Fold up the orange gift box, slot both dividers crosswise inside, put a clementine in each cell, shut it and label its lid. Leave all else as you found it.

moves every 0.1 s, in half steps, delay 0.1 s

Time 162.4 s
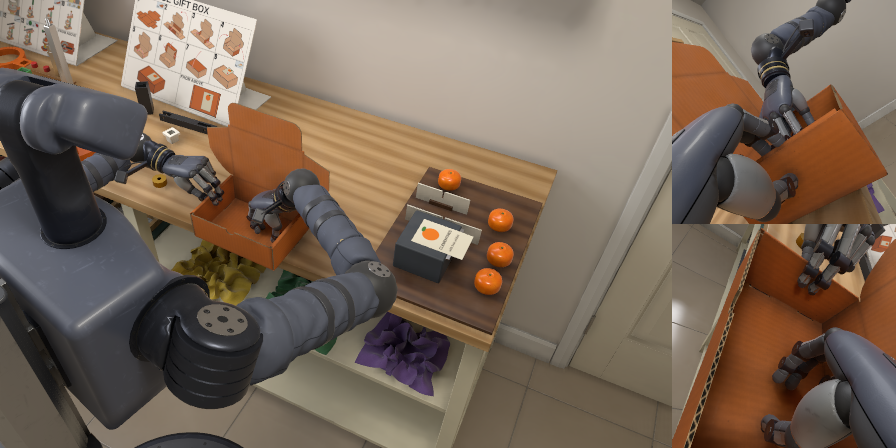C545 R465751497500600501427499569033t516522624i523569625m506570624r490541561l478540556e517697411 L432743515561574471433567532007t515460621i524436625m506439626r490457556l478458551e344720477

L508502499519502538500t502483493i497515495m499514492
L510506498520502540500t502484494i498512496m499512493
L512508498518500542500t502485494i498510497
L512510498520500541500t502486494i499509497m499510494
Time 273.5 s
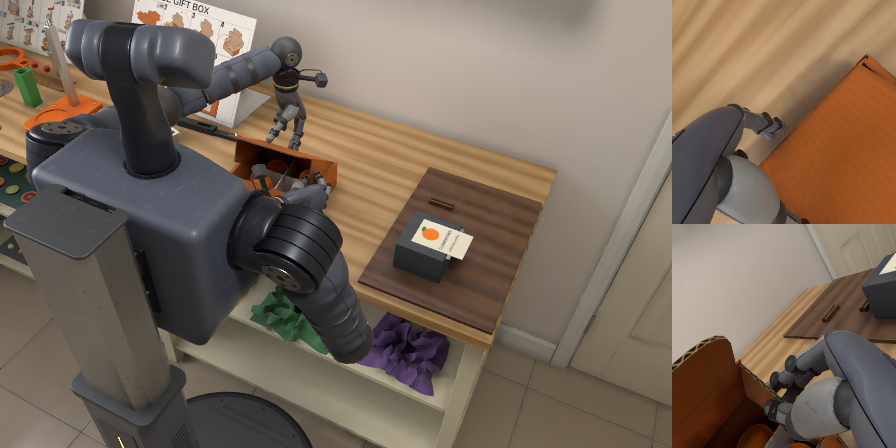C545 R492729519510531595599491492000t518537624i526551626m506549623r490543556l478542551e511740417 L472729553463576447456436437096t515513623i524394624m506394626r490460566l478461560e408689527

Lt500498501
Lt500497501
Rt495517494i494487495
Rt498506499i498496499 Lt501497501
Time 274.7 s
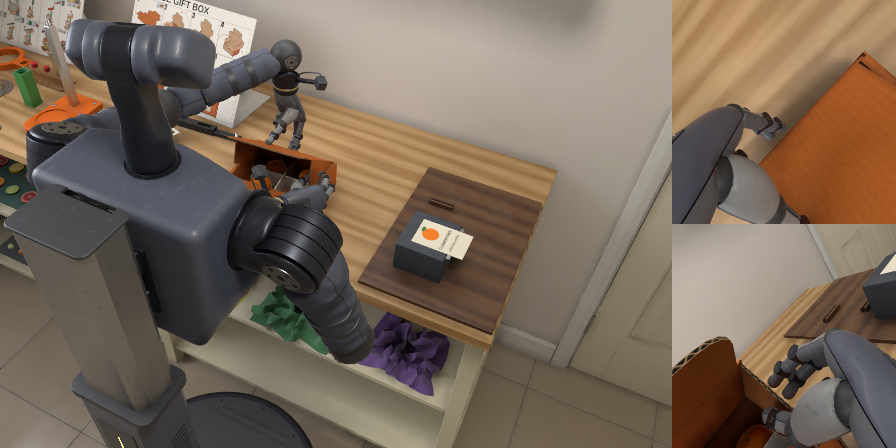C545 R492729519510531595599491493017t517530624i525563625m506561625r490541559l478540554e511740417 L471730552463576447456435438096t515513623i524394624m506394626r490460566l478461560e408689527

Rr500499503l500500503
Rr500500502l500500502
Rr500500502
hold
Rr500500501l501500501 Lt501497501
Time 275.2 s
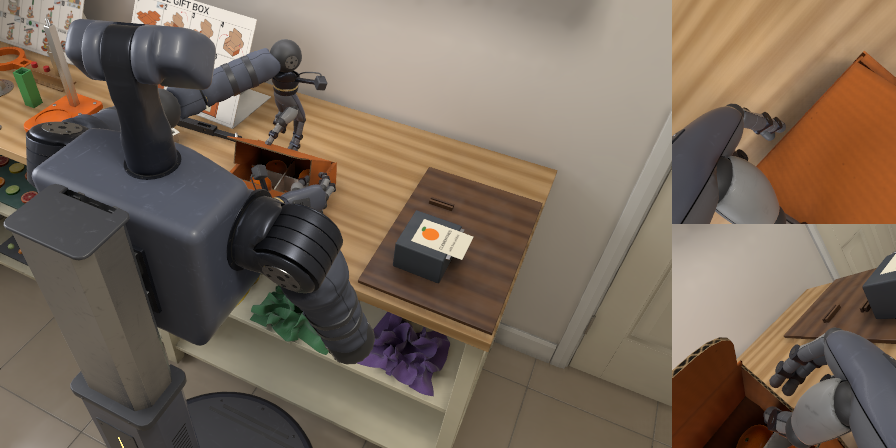C545 R492729519510531595599491493018t515530624i524563625m507563625r490540565l478540558e511740417 L471730552463576447456435438096t515512623i524394624m506394626r490460566l478461560e408689527

Rr500500501
R496492482499498496500t500505500i500495500m500495500
R487476447499496490500
R475466437495494480500t500505500i500494500m500495500 L500502498
R462462461491488463500t500500499i500494500m500495500e512496500 L499504496
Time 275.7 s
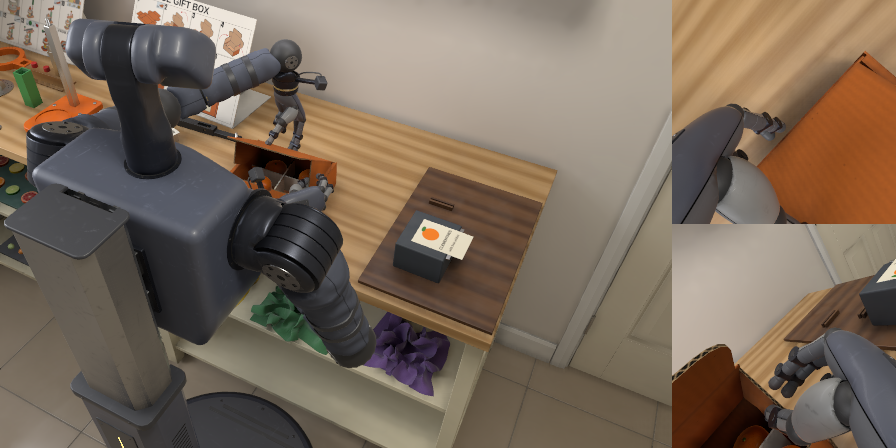C545 R491727514509531595599487494012t515532625i524559626m507559625r490540566l479540559e512741414 L471730553463576447456435438096t515512623i524394624m506394626r490460566l478461560e408689527

R452462488489484449500t500498500i500494500m500495500e515492524 L497508496504500497500
R452464501488482443500i500494500m500495500e512490531 L497510496
R450466503488482443500t500502499i499498499m500499499e512490531
R450466503488482445500t501511498i499495498m499496498r500500499l500500499e513488533 L500504498t501497501
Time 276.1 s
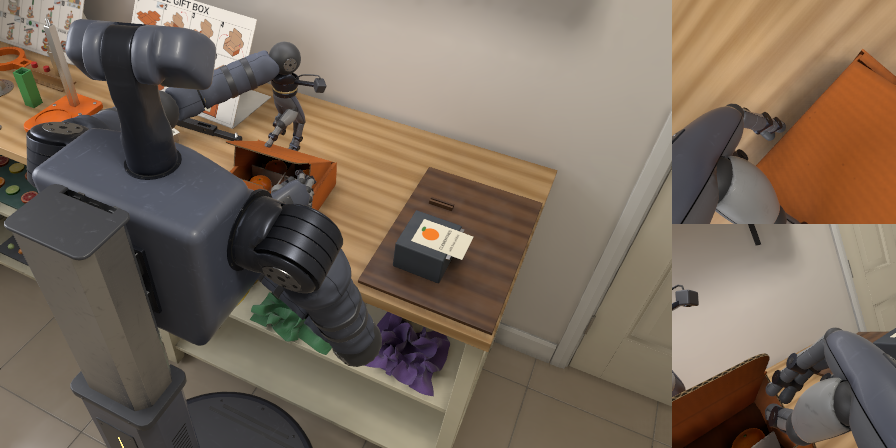C545 R481719508511535593588454507005t515533624i524553626m507554625r490540566l479540559e514739416 L471731552463577448456436437096t515512623i524394624m506394626r490460566l478461560e407691527

R452466503486482445500t500505500i500498499m500498500r500501500l500499500e513486533
R452466503486482445500m500498501r500500501e513486533
R450464503488482445500t500503500r500500501l500500501e513486537
R450464503488482445500t500505500e511484539 Lt502495501
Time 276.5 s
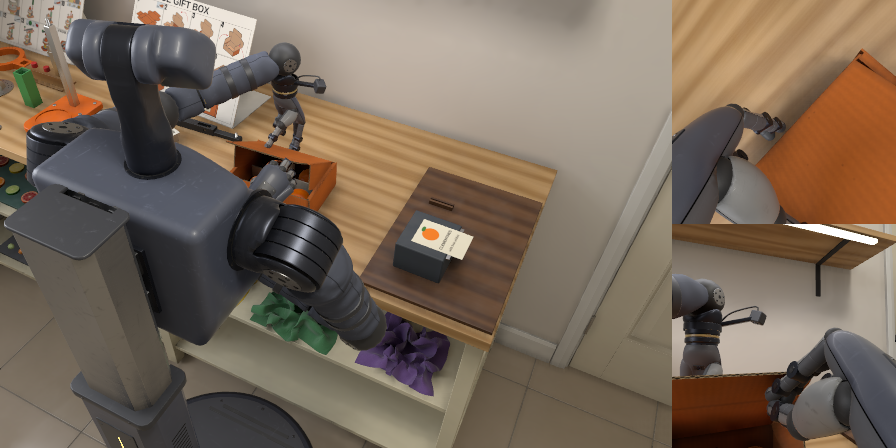C545 R471711509515539591560423523000t515537624i523547625m506550625r490540566l479539559e517737423 L471731552463577448456436437096t515513623i524394624m506394626r490460566l478461560e407691527

R452466503486482445500t500505500e511480539
R452466503486482445500t500504499i500501500m500499500r500500499e510478541
R462472501490484455500i500501500r500500498l500500498
R480488501495492476500m500499499r500500498 Lt501498500
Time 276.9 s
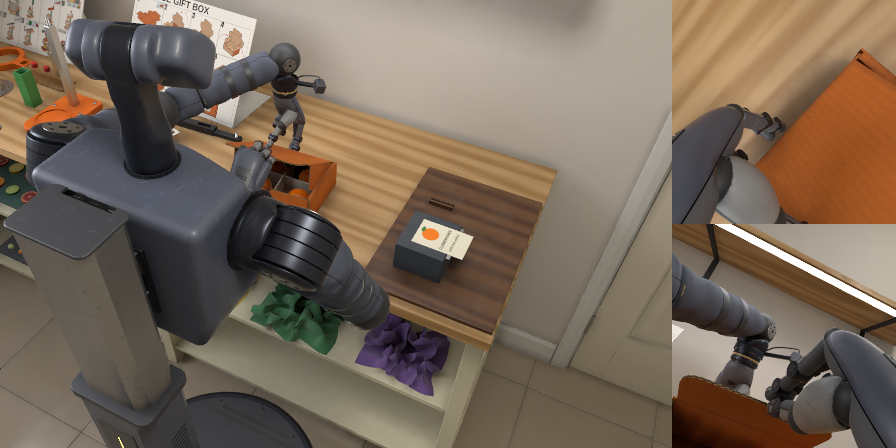C545 R460703509520541589520409537000t515539625i523548625m506550625r490540566l479539560e519733432 L471731552463577448456436437096t516510623i524394624m506394626r490460566l478461560e407691527

Rt501504499m500499499r500500498
Rt501505498i500501500l501500499
R502500500r500501498l501501498
Rr500501498 L498502500502498500500
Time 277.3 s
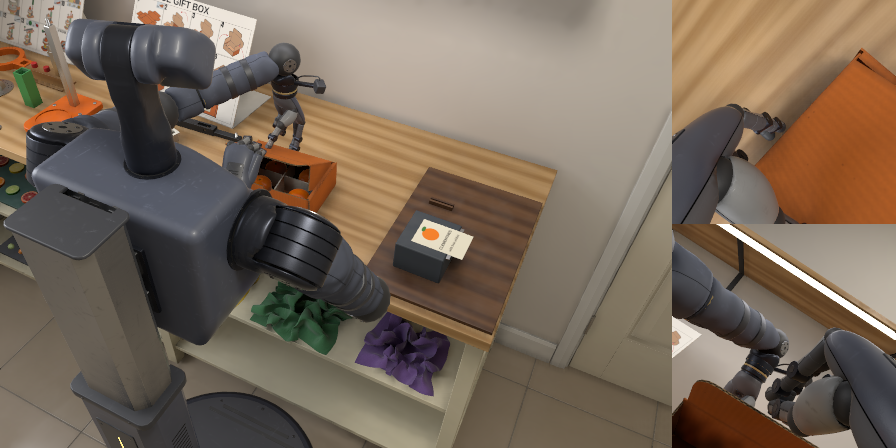C545 R457702509521541589509409540000t515539625i523548625m506550625r490540564l479539558e519732435 L471731552463577448455436437096t516510623i524394624m506394626r490460566l478461560e407691527

Rt501505499r500501498 Lt501497501
Rr500500498l500500499
L500502500
hold
Lt500497501
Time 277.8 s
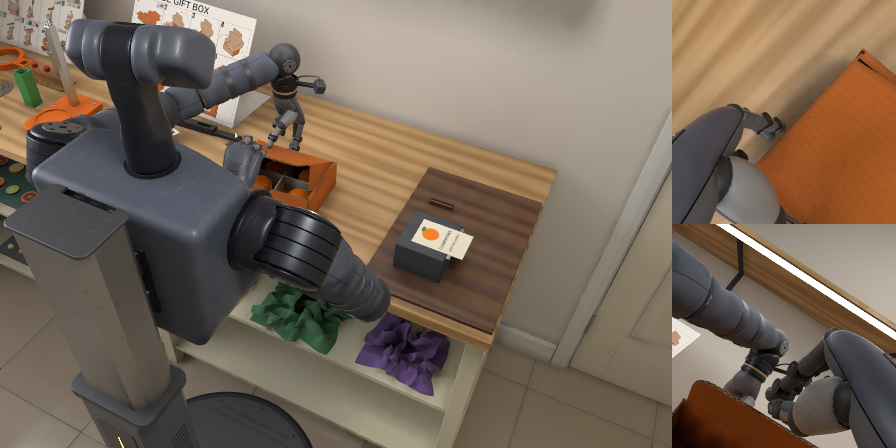C545 R457702509521541589509409540000t515539625i523548625m506550625r490541561l479540555e519732435 L471732552463577448456436437096t515510623i524394624m506394626r490460566l478461560e407691527

Lt500498500
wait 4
R508516513
R513530522500498500500
R511532521502498500500t500504498 L498502498
R506528511504498499500
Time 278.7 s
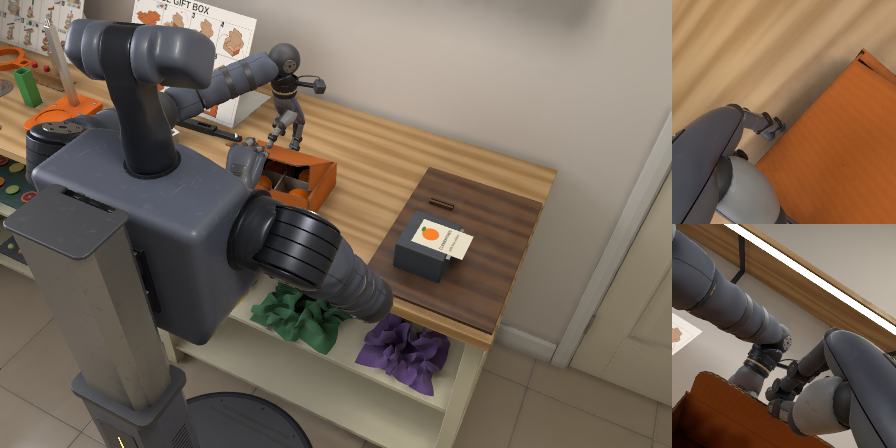C545 R459705512520541589509409540000t515539625i523548625m506550625r490541561l479540555e521731434 L471732552463577448456436437096t515510622i524394624m506394626r490460566l478461560e407691527

R502534502512500498500t501508497i500496498m499496499 Lt501498501
R500542498518502496500t501508498e507502489
R500546500520502495500r500500501e505502493
R503548504522500495500e503502494 Lt500502500
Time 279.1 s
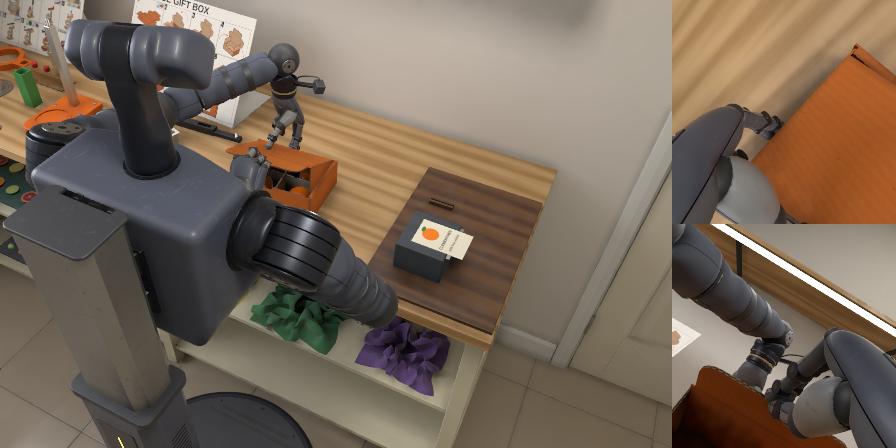C545 R459711512521532592507405531000t514539624i523545624m506549624r490541561l479540555e523731431 L471731551464578449456437436096t516508623i523391623m506393625r490460566l478461560e406691527

R505548509518500496500e501502496 L498502498498500500500t499504500i500505502
R508548517510500499500 Li501507503
R511544523t502509497 Li501509504m501505501
R516540528498500500500 Li501512505m501508502
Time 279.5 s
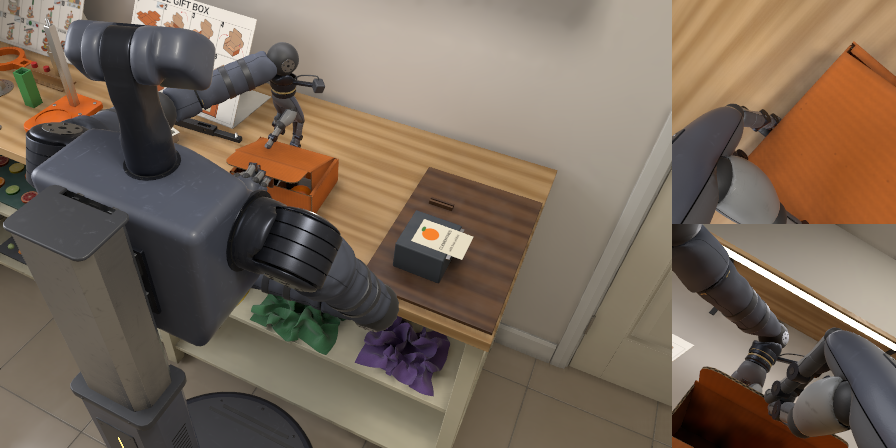C545 R458720512521519596504402519000t514538625i523545624m506549624r490541562l479540555e523732430 L471731552465579449456438435096t515512623i523387621m506388624r490460566l478461560e406691527

R518534532492502501500 Li501514505m501509502
R516528532484502504500 Li501514505m501509501
R517520534478500505500 Li501513505
R517512534476500505500i500502500m500499499 Lt500497501i501512504m501505501
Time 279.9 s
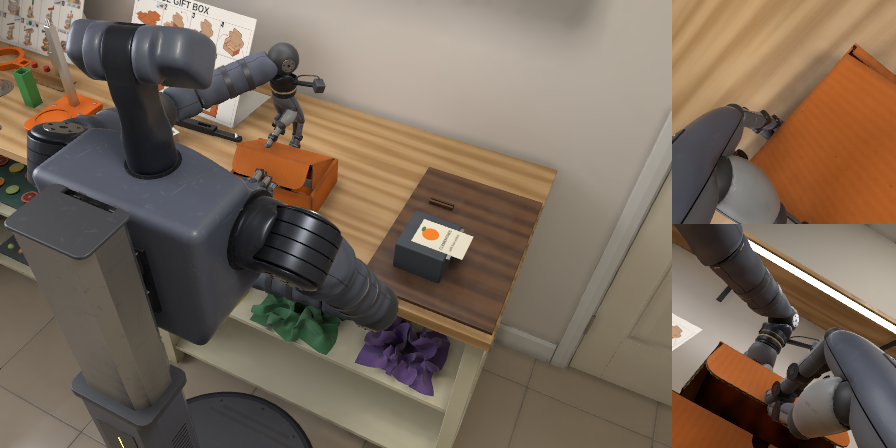C545 R461728517521525594506403525000t514538624i523544623m506547624r490541562l479540555e522732430 L471731552465578449456438435096t515515622i523392623m506394625r490460566l478461560e406691527

R511506521484500504500t502511497i499498499m500498499r500500499 Lt500497501
R503502508t502512497i499501500m500499500 Lm500497500
Rt502513496m500499499r500501499l500500499 Li501506502
Rr500501499 Li501505501m499496499
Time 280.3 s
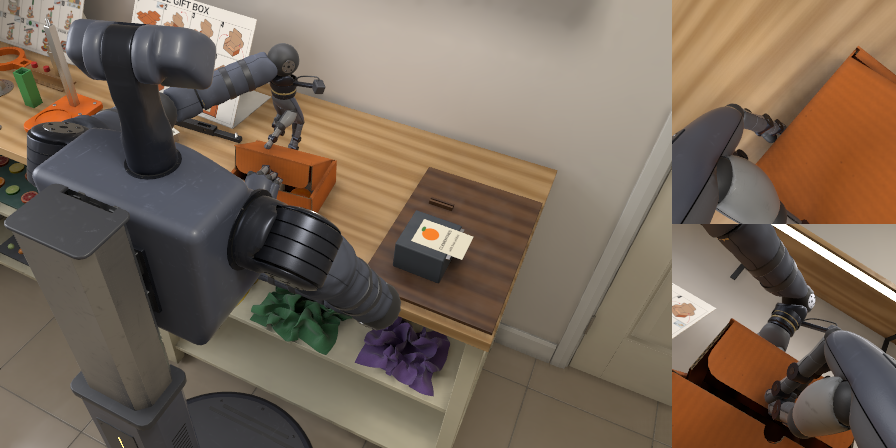C545 R463730522520536591508407535000t514539624i523545624m506547624r490541561l479540555e523732430 L471732552464578448456437436096t515513623i524397625m507398626r490460566l478461560e406691527

Rt502514495i499498499m500498499
Rt503515494i499497498m500497498r499500499l500500499 Li501503501
Rt503516494m500496498r499500498l500501499 L499500496502500500500i501501500
Rt503517494i499496498r500501498l500501499 L499500494509498495500t500501500i501499500
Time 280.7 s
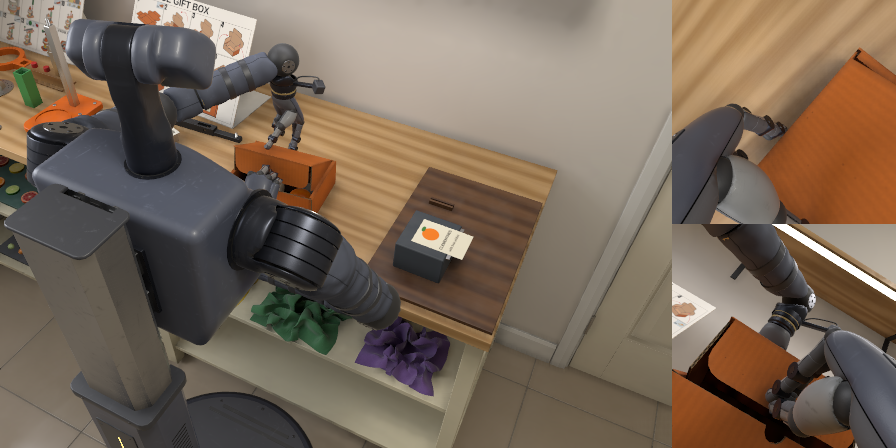C545 R463730522520536591508407535000t514540624i522546624m506547623r490542560l478540554e523732430 L471732552464578448456437436096t515512623i524400626m506394625r490460566l478461560e406691527

Rt502508498i501501500m500500501r500501497l500501498 L497502494517496492500
Rt501503499i501503501m500502502 L493506493521494491500t501500500i500497499
R498498498m500503502r499500500l501500500 L493508493521494491500i500496498
R494498487r500499502l501499502e502498500 L495508495517496494500t502499500i499495498
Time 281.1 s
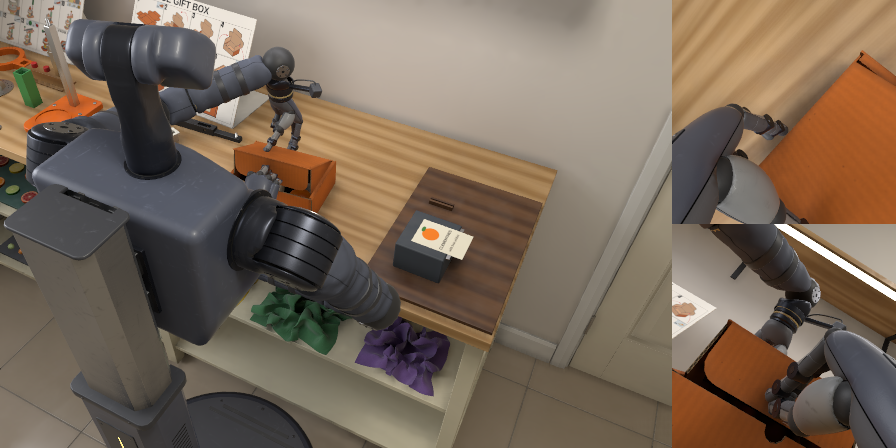C545 R463730521520536591508407536000t514539625i523547624m506547623r490542557l478541552e523732430 L471732551469585456455447428096t514513623i525399626m506394625r490460566l478461560e401694527

R491498479r500499503 L497510494515498494500
R486494484i501502500 L497512494519500491500t503498501
R478492489i501502500l500500501 L497512492527500488500
R477490491 L495510493531500488500
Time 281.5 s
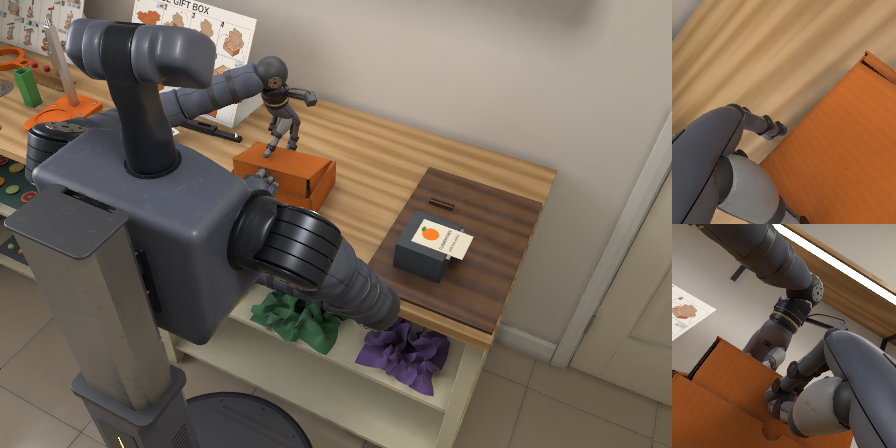C545 R462730518520536591508407535000t514539624i523547625m506549625r490541560l479540554e523732430 L470734551475591467454459421096t514514622i523399626m506394625r490460566l478461560e395697526

R479492491 L497510494529500488500e463512495
R479492493m500499499 L499510494525500491500t502497501e469510496
R479492493 L499510496523500491500e473512494
R479492493m500499500 L499510496523500491500t503496501
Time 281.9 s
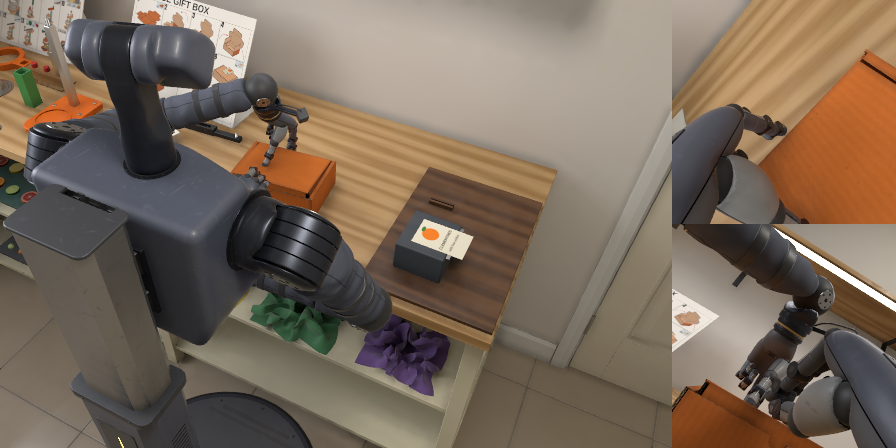C545 R456728516520536591508407535000t514539624i523547625m506549624r490541560l478540555e519733430 L470736550482597486452479415096t515514622i523399626m506394625r490460566l478461560e388699525

R481492495 L497510496521498491500
R492496497 Lt505496501
R498498498 L500508498504500497500t504495502
Lt503495501
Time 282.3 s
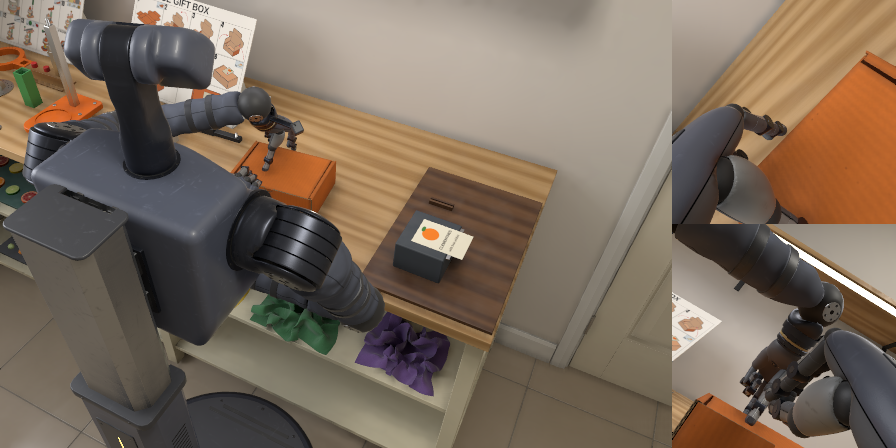C545 R453726515520536591508407535000t514539624i523547625m506549625r490541560l478540555e516734431 L470736550488599499451493413096t515513622i523399626m506394625r490460566l478461560e384701524

L500508500502500500500
Lt506494501
Lt503494502
R500502502 Lt504494502
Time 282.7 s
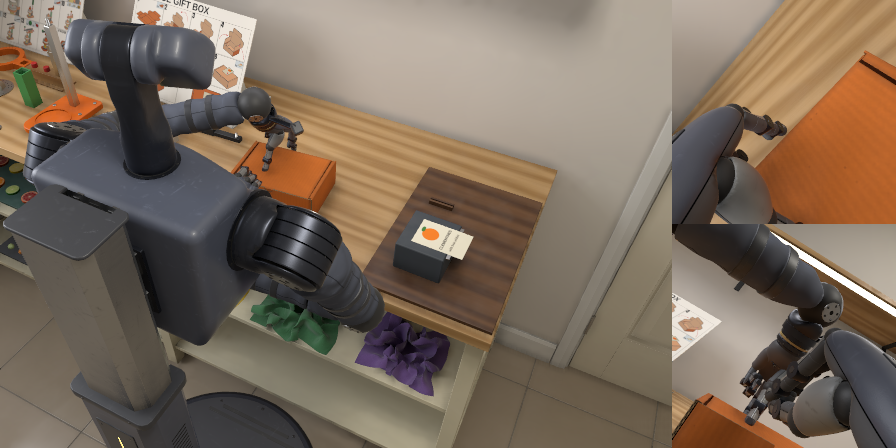C545 R453726515520536591508407535000t514539624i523547625m506549625r490541560l478540555e516734431 L470737550488599499451493413096t515514621i523399626m506394625r490460566l478461560e384701524

Lt502493502
Lt505493502
Lt504493503
Lt502493503
Lt504493503
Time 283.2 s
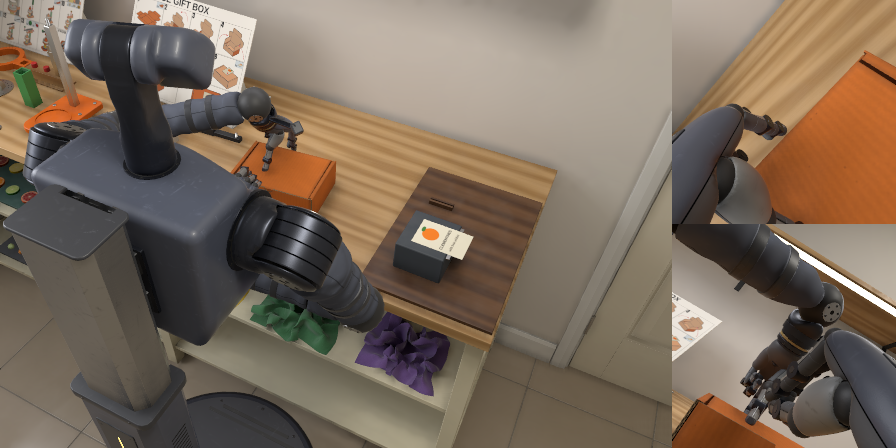C545 R453726515520536591508407535000t514539624i523547625m506549625r490541560l478540555e516734431 L470737550488599499451493413096t514513622i523398626m506394625r490460566l478461560e384701524

Lt505492502
Lt506492502
Lt507492502
Lt505492502
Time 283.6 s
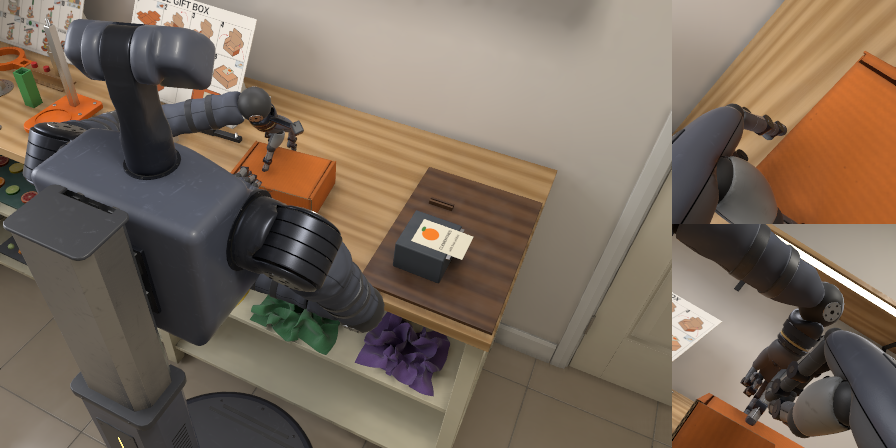C545 R453726515520536591508407535000t514539624i523547625m506549625r490541560l478540555e516734431 L470736550487599499451493413096t515513622i523398626m506394625r490460566l478461560e384701524

Lt504493502
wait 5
Lt504492502
hold
hold
Ri501503500 Lt504492502
Lt504494501
hold
Lt504495501
hold
Lt504497500
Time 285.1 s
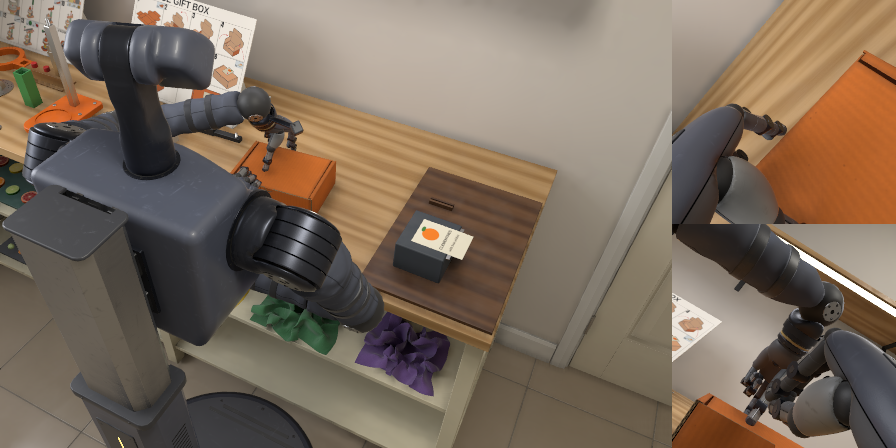C545 R452726515520536591508407535000t514539624i523547625m506549625r490541560l478540555e516734431 L470736550487599499450493413096t515512623i523398626m506394625r490460566l478461560e384701524

hold
hold
hold
hold
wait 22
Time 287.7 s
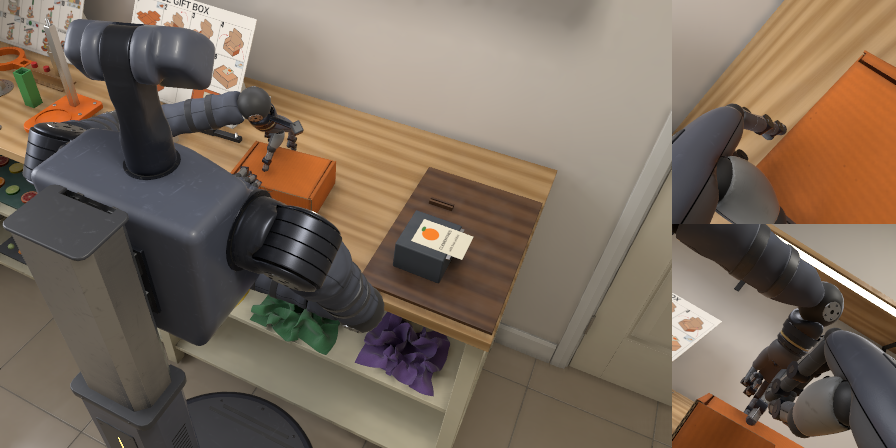C545 R453726515520536591508407535000t514539624i523547625m506549625r490541560l478540555e516734431 L470736550487599499450493413096t515513622i523397625m506394625r490460566l478461560e384701524

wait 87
Ri500502500
hold
hold
Ri501502500
hold
hold
hold
hold
hold
hold
hold
hold
hold
hold
hold
hold
hold
hold
Ri501503500
hold
hold
hold
hold
hold
hold
hold
hold
hold
hold
hold
hold
hold
hold
hold
hold
hold
hold
hold
hold
hold
hold
hold
hold
hold
hold
hold
hold
hold
hold
hold
hold
hold
hold
hold
hold
hold
hold
hold
hold
hold
hold
hold
hold
hold
hold
hold
hold
hold
hold
Ri500502500
hold
hold
Ri501502500
Ri501502500
hold
hold
hold
hold
hold
hold
hold
hold
hold
hold
hold
hold
hold
Ri501503500
hold
hold
hold
hold
hold
hold
hold
hold
hold
hold
hold
hold
hold
hold
hold
hold
hold
hold
hold
hold
hold
hold
hold
hold
hold
hold
hold
hold
hold
hold
hold
hold
hold
hold
hold
hold
Ri500502500
hold
hold
hold
Ri501502500
hold
hold
hold
hold
hold
hold
hold
hold
Ri501503500
hold
hold
hold
hold
hold
hold
hold
hold
hold
hold
hold
hold
hold
hold
hold
hold
hold
hold
hold
hold
hold
hold
hold
hold
hold
hold
R524462495498498498500t501503499i501504501m500501500r500500501 L492478503503510495500t501485504i500505501m500506500
R551430489493496495500t500497499i502510502m500507500r500500502l501500502e560476498 L484450504505524491500t500486503
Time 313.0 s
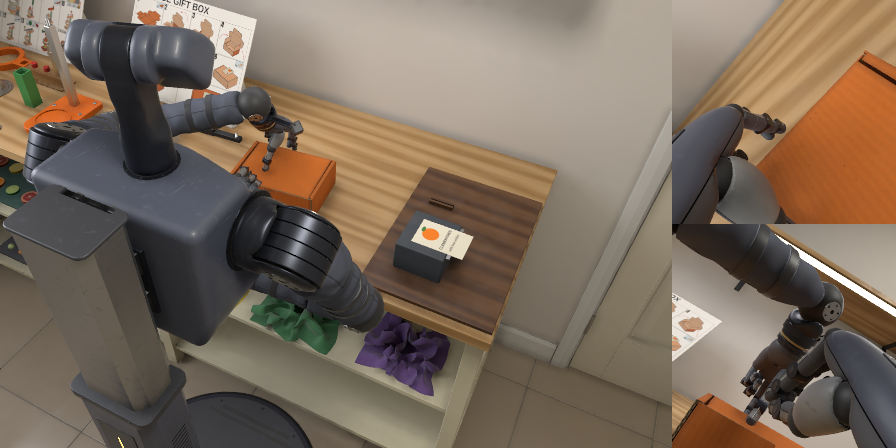C545 R453725515520537591508407536000t514539624i524547625m506549625r490541560l478540555e516734431 L470736550488599499449492414096t516511622i523396625m506394625r490460566l478461560e384701524

R578446493486490488500t500489500i502516502m500515501r500499505l501499504e598454491 L476448505506538485500t498490501i500503500m500506500
R597478503479482479500t500486500i501517501m500517501r500499505e624434475 L470466502506548483500i501498499m500506501
R606496510474478475500i500515500r500499503l500499503e632416462 L466478503504552483500t500497499i501496498m500506500
R607502512475478477500i499508499e623400457 L466484505504552483500t500496500m500505500
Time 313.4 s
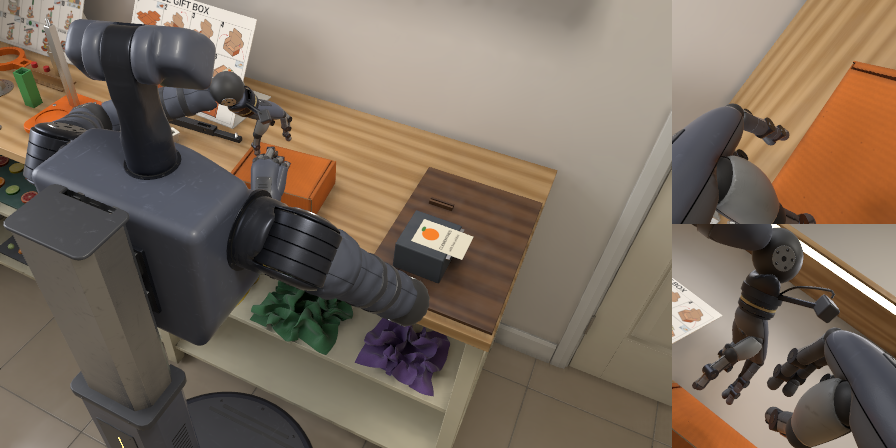C545 R471716514516546588493412547020t514528624i525563626m506565625r490540565l479539558e536725428 L464727551499600505425502434078t515498624i523405627m506403626r490460566l478461560e371697524

R607502514475478479500e608390451 L467484507504552483500t500495501i500491498m500505500
R607500514477478481500t501500501i499500499e591390443 L464484505502552484500t500494500m500505500
R607494514480480485500e572396438 L464484505502552482500t500496500m500505500
R607490516483480490500e552406438 L469484506504548483500t500497500m500505500
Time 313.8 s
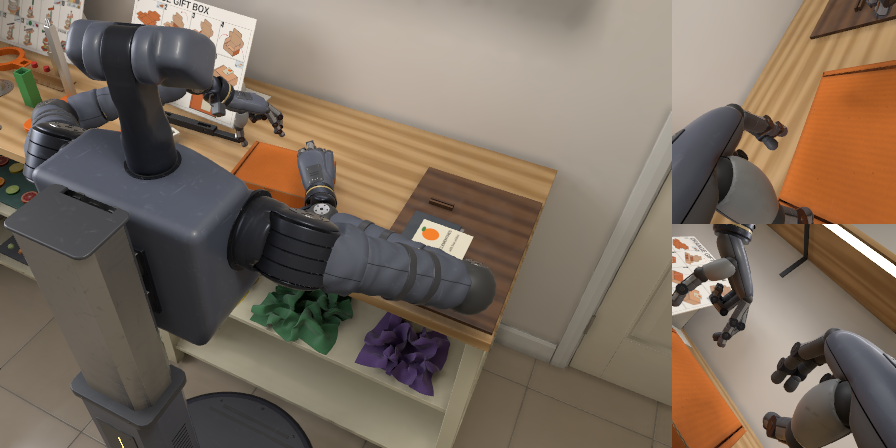C545 R495717517510559580470425559027t515525624i524568626m506568626r490540566l478539560e560702417 L457723552513599505406514468072t515491625i523399626m506409625r490460566l478461560e355693520

R607486516485480496500e538418438 L482488504503530490500t500496500m500505500
R607482516490480499500e525436444 Lm500505500
R605476518492480503500 Lt500497500m500505500
R605474516493480507500 L500502500t500497500m500505500
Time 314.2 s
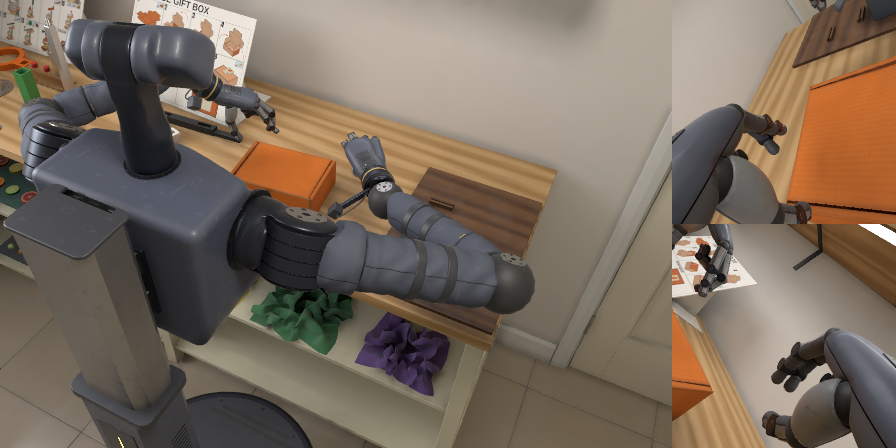C545 R518714520500566575459432561027t515526625i524568625m506568626r490540566l478539560e569684404 L454721553521598503403521486065t515487624i523398626m506416625r490460566l478461560e349691518

R605474514495480509500 Lm500505500
R604480506495480509500 Lt500498500m500505500
R602486490499482510500 Lt500498500m500505500
R597492471505482509500 Lt500498500m500505500
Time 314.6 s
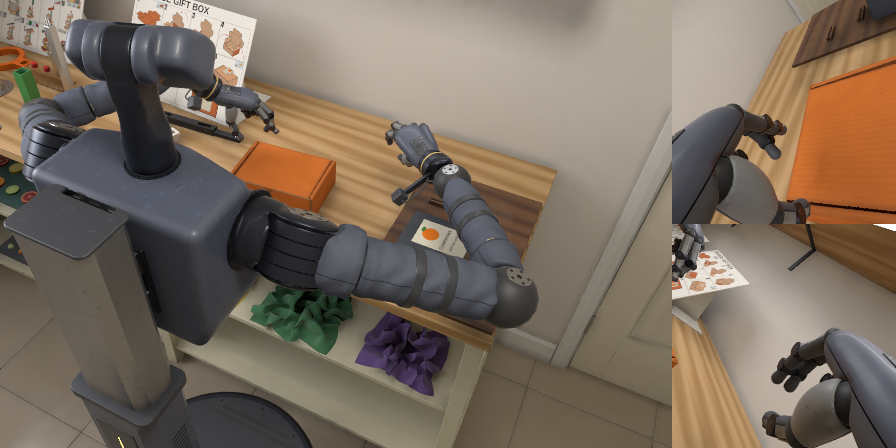C545 R541708522485569571455431557027t515526625i524568625m506568626r490540566l478539560e569684397 L454721553520598503403521486059t515485624i523398626m506422625r490460566l478461560e349691518

R585504446512486511500 Lt500498500m500505500
R573512425516490512500 Lt500498500m500505500
R561520413518492512500 Lt500498500m500505500
R550526408520494511500 Lt500498500m500505500
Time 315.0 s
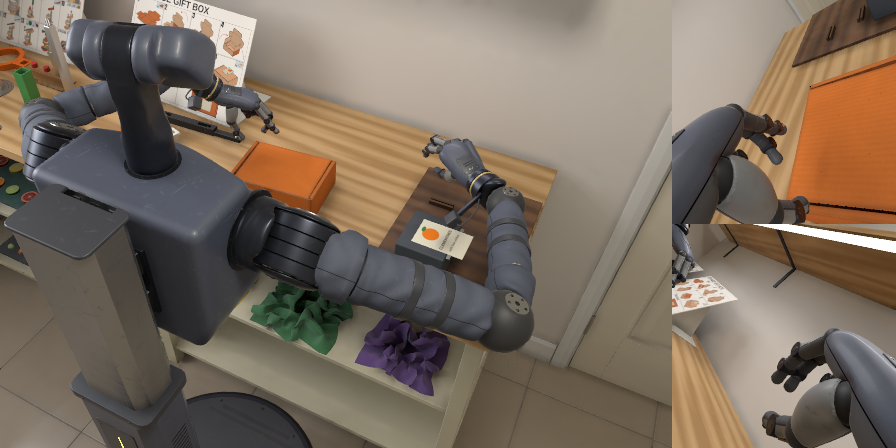C545 R560709509473560575456422546027t515526625i524568625m506568626r490540566l478539560e567689390 L454721553520598503403521486054t515482624i523398626m506428625r490460566l478461560e349691518

R544530407520494511500e489498451 Lt500497500m500505500
R544530405520494511500e493494463 Lm500505500
R544528405520494511500 Lt500497500m500505500
R542532407520494511500 Lt500497500m500505500
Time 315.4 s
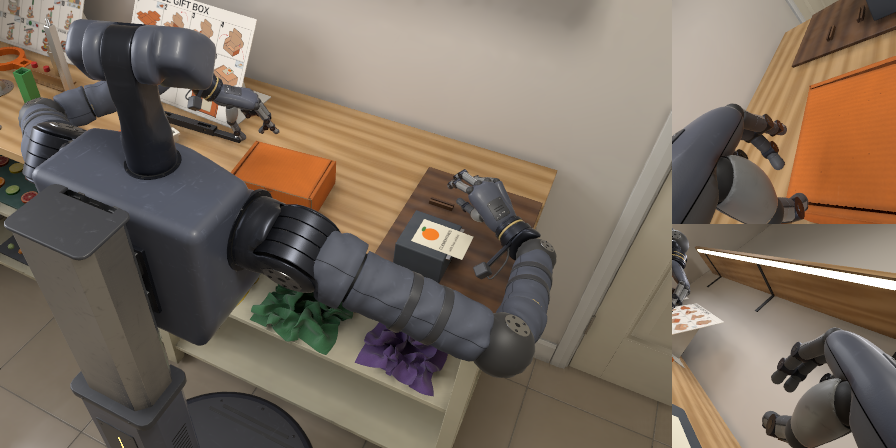C545 R570714488465545582462413531027t515526625i524568625m506568626r490540566l478539560e564689379 L454721553520598503403521486048t515480624i523398626m506435625r490460566l478461560e349691518

R542536409520494511500 Lm500505500
R537546416518494512500 Lt500497500m500505500
R521572445511496509500 Lt500497500m500505500
R505590477 Lt500497500m500505500
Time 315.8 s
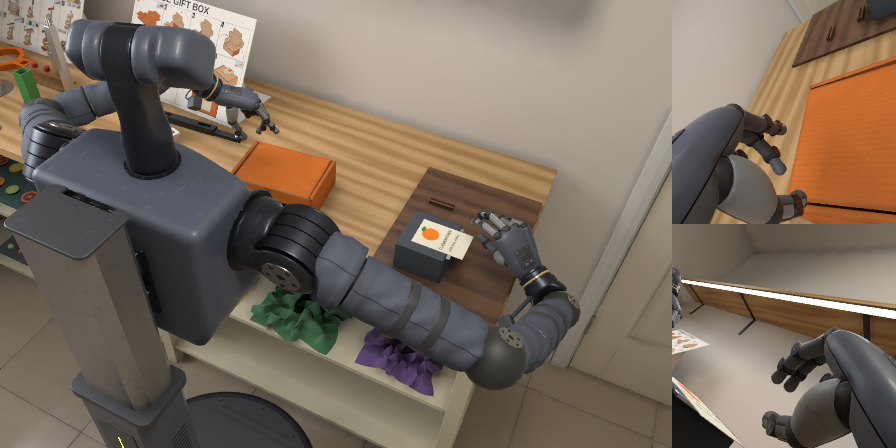C545 R579722469460529587469407517027t515526625i524568625m506568626r490540566l478539560e562693376 L454721553520598503403521486041t515476625i523398626m506441626r490460566l478461560e349691518

R495564497500496502500 Lt500497500m500505500
Lt500496500m500505500
Lm500504500
Lt500496500
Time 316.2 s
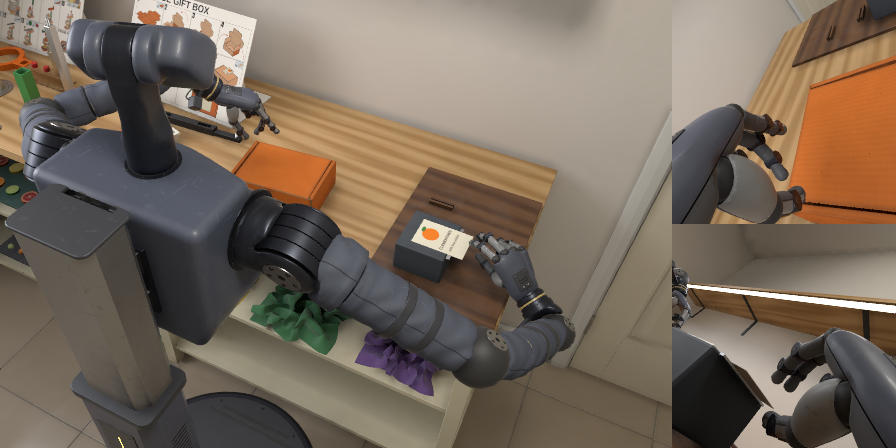C545 R579733468458527587470406515027t515526625i524568625m506568626r490540566l478539560e559703382 L454721553520598503403520486034t515472625i523398626m506447626r490460566l478461560e349691518

Lt499496500
hold
Lt500497500
Lt500496500
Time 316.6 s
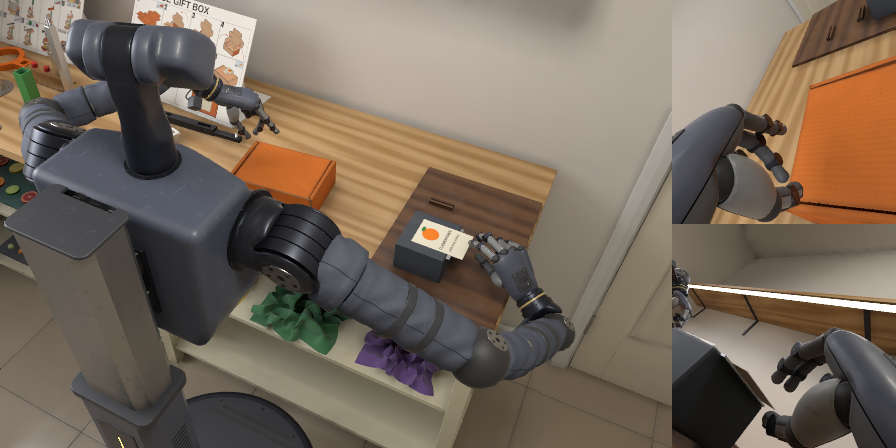C545 R579733468458528586470406515027t515526625i524568625m506568626r490540566l478539560e559702382 L454721553520598503403520486029t515468625i523398626m506449626r490460566l478461560e349691518

Lt500496500
Lt500496500
Lt500496500
Lt500496500
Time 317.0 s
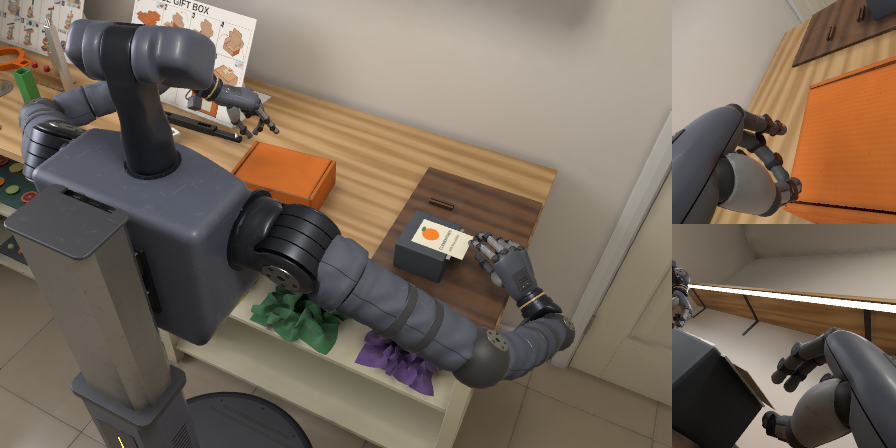C545 R579733468458528586470406515027t515526625i524568625m506568626r490540566l478539560e559702382 L454721553520598503403520486025t515463625i523398626m506449626r490460566l478461560e349691518

Lt500496500
Lt500496500
Lt500498499i501500500m500502499
Lt501492497i500504501m500505498r500500499l500500499
Lt500498500i500503500m500501500r500500501l501500500
